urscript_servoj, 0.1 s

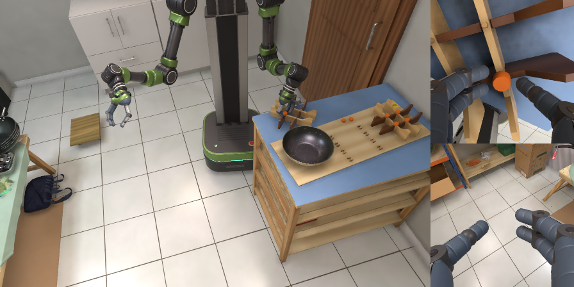R joints 42 26 102 60 -94 65, 645 -526 267, 79 -20 -57, -25 -97 0, 32, tips 0 -25 146, 12 24 147, -12 24 147. L joints 19 -4 122 36 -101 121, 433 283 58, -3 4 -100, 62 -78 -5, 32, tips 0 25 145, 12 -24 146, -12 -24 146. Torso joints 572. Base. Camera 1598 -10 1206, -65 -6 -76, 1 100 -8
servoj([0.7278, 0.4587, 1.7775, 1.0395, -1.6358, 1.1388]) # right
rq_move(191) # right
set_thumb([0.000, -0.025, 0.146]) # right
set_index([0.012, 0.024, 0.147]) # right
set_middle([-0.012, 0.024, 0.147]) # right
servoj([0.3364, -0.0714, 2.1306, 0.6227, -1.7658, 2.1202]) # left
rq_move(191) # left
set_thumb([0.000, 0.025, 0.145]) # left
set_index([0.012, -0.024, 0.146]) # left
set_middle([-0.012, -0.024, 0.146]) # left
set_torso([0.572])
set_base([0.000, 0.000, 0.0000])

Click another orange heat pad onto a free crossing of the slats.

rq_move(190) # right
servoj([0.3378, -0.0570, 2.1546, 0.6313, -1.7957, 2.1431]) # left
set_base([0.000, 0.000, -0.0003])
